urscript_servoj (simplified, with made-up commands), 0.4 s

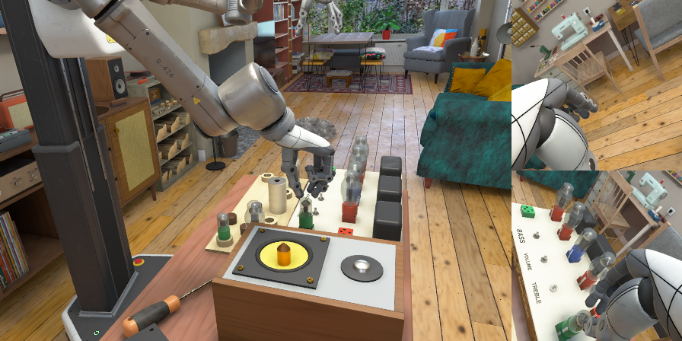R joints 67 78 -114 93 28 -1 65, 627 -447 152, 0 0 -100, 90 44 0, 12, tips 16 37 134, 26 65 135, 7 64 135, -11 43 72. L joints 58 46 -45 115 44 -95 65, 678 166 396, 0 0 -100, -100 0 0, 104, tips 9 10 133, 25 -112 135, 7 -113 135, -11 -113 131. Torso joints 860. Camera 607 -1113 488, -11 91 -40, 99 9 -5
right: servoj([1.1704, 1.3534, -1.9928, 1.6288, 0.4928, -0.0197, 1.1349])
right: rq_move(226)
right: set_thumb([0.016, 0.037, 0.134])
right: set_index([0.026, 0.065, 0.135])
right: set_middle([0.007, 0.064, 0.135])
right: set_ring([-0.011, 0.043, 0.072])
left: servoj([1.0040, 0.8108, -0.7870, 2.0153, 0.7611, -1.6514, 1.1317])
left: rq_move(0)
left: set_thumb([0.009, 0.010, 0.133])
left: set_index([0.025, -0.112, 0.135])
left: set_middle([0.007, -0.113, 0.135])
left: set_ring([-0.011, -0.113, 0.131])
set_torso([0.860])

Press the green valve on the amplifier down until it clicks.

right: servoj([1.1607, 1.3515, -1.9845, 1.6258, 0.4907, -0.0201, 1.1331])
right: rq_move(255)
right: set_thumb([0.018, 0.048, 0.131])
right: set_index([0.025, 0.057, 0.134])
right: set_middle([0.007, 0.057, 0.133])
right: set_ring([-0.011, 0.043, 0.070])
